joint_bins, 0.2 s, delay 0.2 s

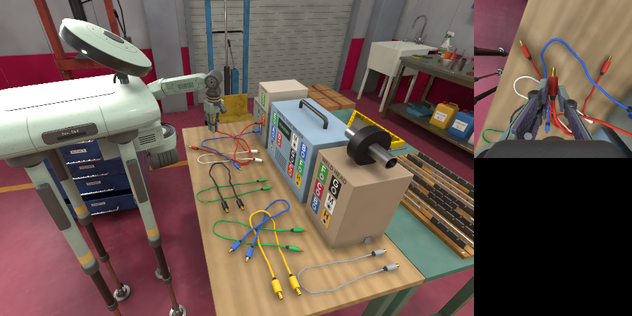R joints -90 107 61 125 62 106 37, 530 147 954, -1 7 -100, 98 21 0, 16. Torso joints 564. Base. Camera 63 -882 1549, 41 71 -57, 86 -50 0

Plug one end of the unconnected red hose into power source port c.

148 135 120 115 128 139 161 0 128 128 128 128
